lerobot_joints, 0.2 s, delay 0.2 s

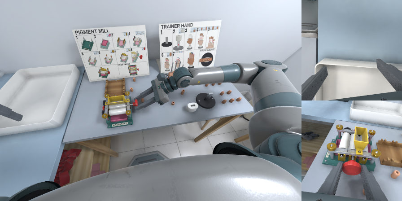R joints 74 49 -90 135 -101 34 -6, 428 2 53, 2 82 -57, 100 -2 0, 46. L joints 109 93 -90 123 -80 106 -136, 373 525 147, 0 -1 -100, -20 98 -1, 128. Torso joints 605. Camera 125 -12 500, 57 -11 -82, -19 -98 0
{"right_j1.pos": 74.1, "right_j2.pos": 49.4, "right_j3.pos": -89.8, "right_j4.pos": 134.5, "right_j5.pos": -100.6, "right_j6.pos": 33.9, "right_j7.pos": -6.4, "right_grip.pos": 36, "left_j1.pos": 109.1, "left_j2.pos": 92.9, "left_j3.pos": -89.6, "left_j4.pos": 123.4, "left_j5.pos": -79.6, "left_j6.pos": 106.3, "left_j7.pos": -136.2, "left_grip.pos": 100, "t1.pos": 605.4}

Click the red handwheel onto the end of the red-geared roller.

{"right_j1.pos": 73.9, "right_j2.pos": 48.6, "right_j3.pos": -89.6, "right_j4.pos": 134.4, "right_j5.pos": -101.7, "right_j6.pos": 34.1, "right_j7.pos": -5.2, "right_grip.pos": 29, "left_j1.pos": 109.1, "left_j2.pos": 92.9, "left_j3.pos": -89.6, "left_j4.pos": 123.4, "left_j5.pos": -79.6, "left_j6.pos": 106.3, "left_j7.pos": -136.2, "left_grip.pos": 100, "t1.pos": 605.3}
